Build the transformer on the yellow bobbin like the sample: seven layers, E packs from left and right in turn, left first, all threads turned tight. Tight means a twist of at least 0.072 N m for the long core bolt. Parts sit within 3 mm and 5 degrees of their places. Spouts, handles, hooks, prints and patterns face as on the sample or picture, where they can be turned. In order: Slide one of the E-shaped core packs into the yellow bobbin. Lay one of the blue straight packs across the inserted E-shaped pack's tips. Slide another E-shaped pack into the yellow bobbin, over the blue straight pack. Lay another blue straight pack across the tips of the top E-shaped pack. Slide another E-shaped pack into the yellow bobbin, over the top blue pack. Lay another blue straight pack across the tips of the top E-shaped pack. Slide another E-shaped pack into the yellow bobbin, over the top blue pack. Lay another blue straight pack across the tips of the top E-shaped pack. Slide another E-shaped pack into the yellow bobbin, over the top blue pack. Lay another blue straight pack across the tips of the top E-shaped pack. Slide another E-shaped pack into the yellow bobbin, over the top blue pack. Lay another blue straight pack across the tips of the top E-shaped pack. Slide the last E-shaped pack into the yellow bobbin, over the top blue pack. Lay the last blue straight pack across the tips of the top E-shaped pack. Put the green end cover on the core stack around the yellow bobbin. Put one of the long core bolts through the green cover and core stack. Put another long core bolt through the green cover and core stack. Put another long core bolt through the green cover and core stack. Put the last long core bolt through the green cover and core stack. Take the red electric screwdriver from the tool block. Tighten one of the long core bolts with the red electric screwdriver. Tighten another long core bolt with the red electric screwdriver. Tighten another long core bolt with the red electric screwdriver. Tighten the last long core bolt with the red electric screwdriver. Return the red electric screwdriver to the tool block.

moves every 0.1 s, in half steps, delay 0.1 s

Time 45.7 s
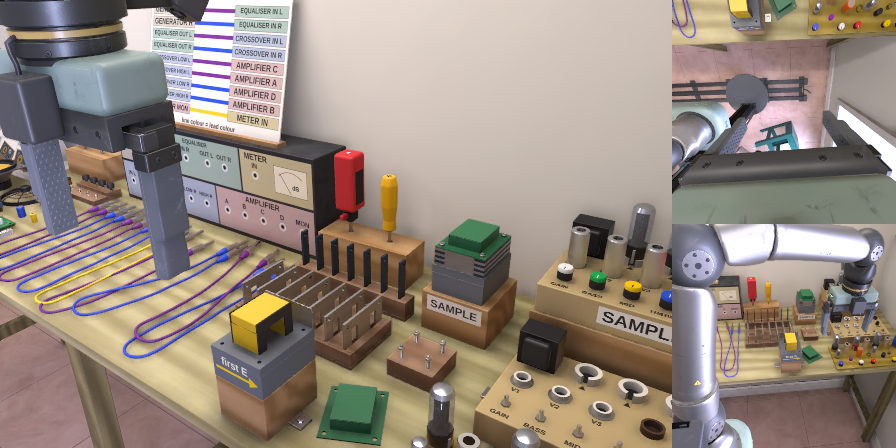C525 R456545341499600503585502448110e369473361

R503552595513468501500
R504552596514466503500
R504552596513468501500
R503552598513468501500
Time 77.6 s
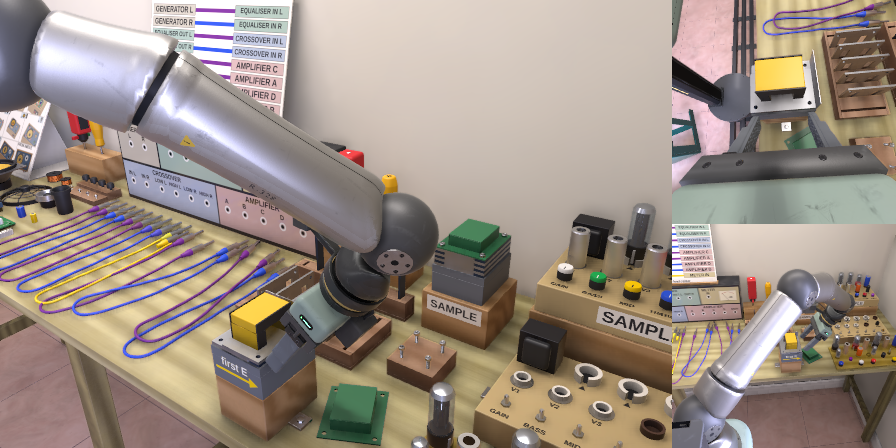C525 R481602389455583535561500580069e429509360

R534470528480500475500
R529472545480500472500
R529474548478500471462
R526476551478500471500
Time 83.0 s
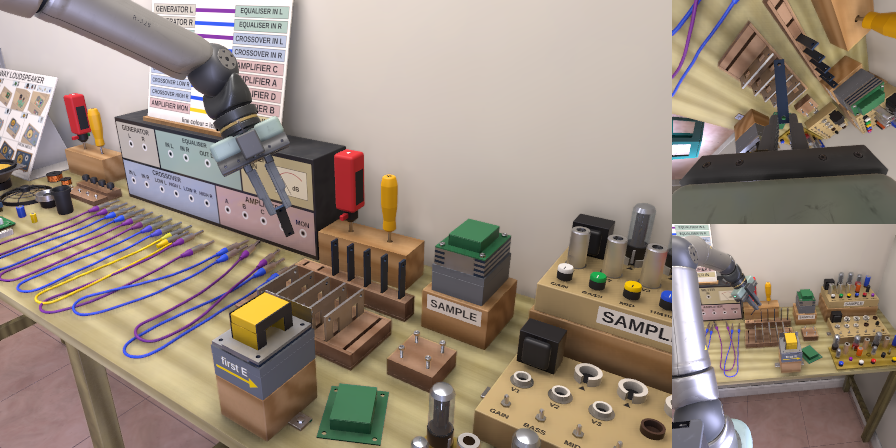C525 R470585450540587472591467526015e384495415

R482500458530520504500
R481502454530522504500
R481504448528522505500
R479508444528520505500
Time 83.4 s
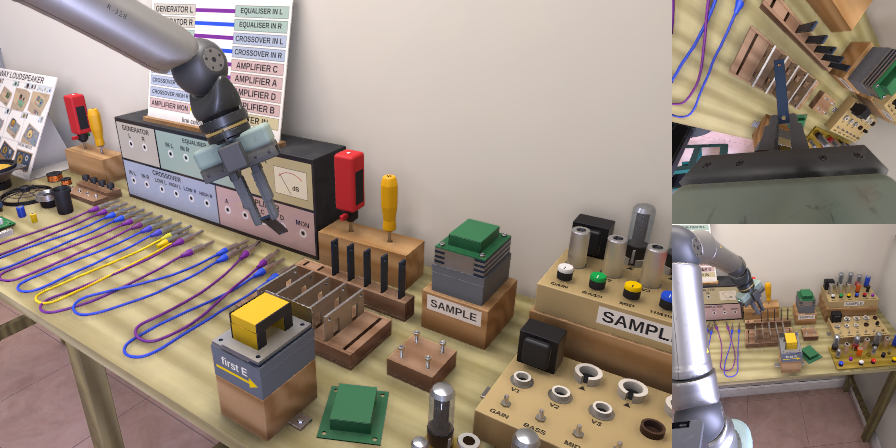C525 R466585439533594489594467500015e381485400

R478512440530520504500
R478514437530520504500
R478514434528520505500
R478512434528520505500
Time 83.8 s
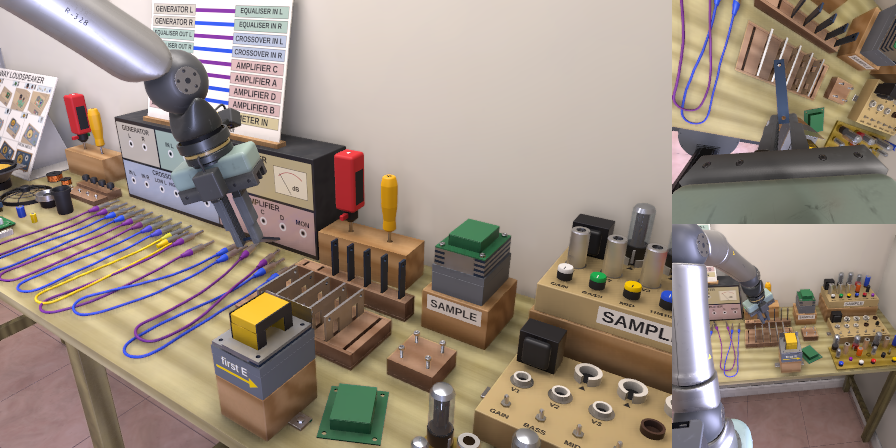C525 R461588427530595503594471481015e379480390

R479512435528522505500
R478514434528522505500
R478514434528520502500
R481514434530520504500
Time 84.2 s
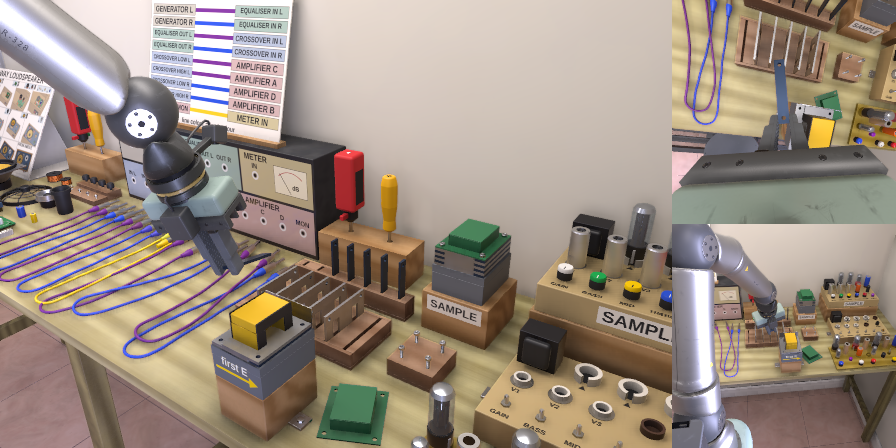C525 R456591410528593522589483458015e375475373

R482522435528520505500
R485532435528520505500
R492542445523516502500
R501548459516510501500e547514492
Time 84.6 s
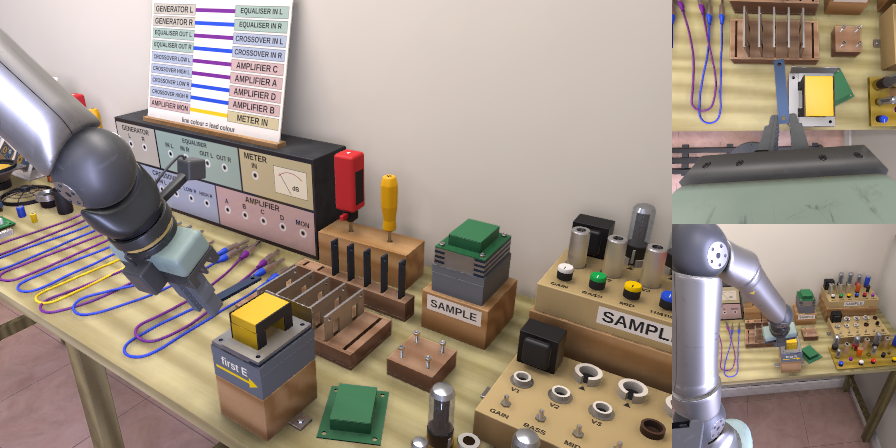C525 R452596397530589535583495444015e377475367

R504542476508506500500
R504528490503502500500
R503514497
R503506500
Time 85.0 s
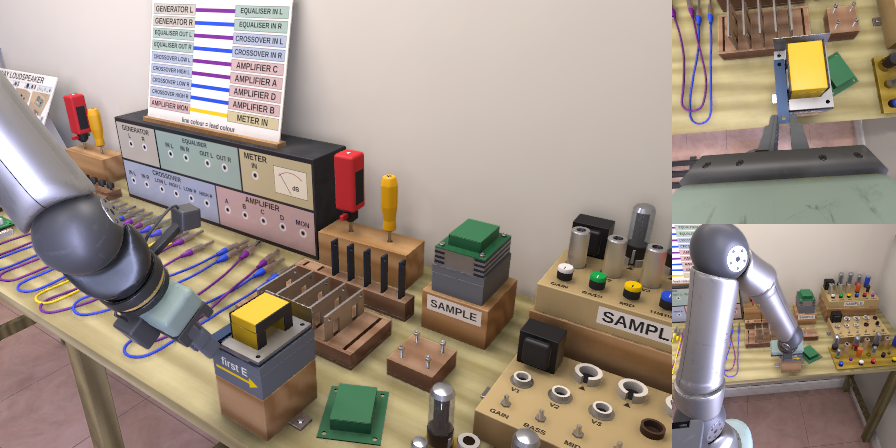C525 R452605391531586541579500439015e385478366

hold
hold
hold
R500500500500500500510
R500500500500500500508
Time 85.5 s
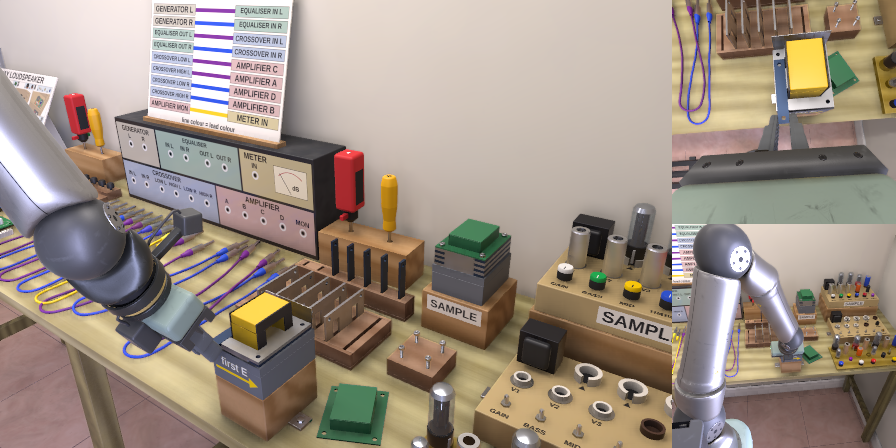C525 R453605391531586541580500439015e386478366

hold
hold
R494500494
R486500483
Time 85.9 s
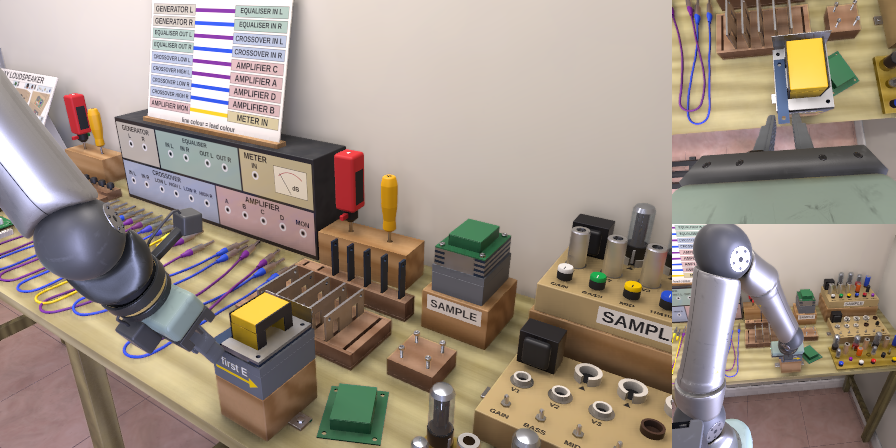C525 R453605391531586541579500439023e386478366

R484500479
R488500483
R493500490
hold
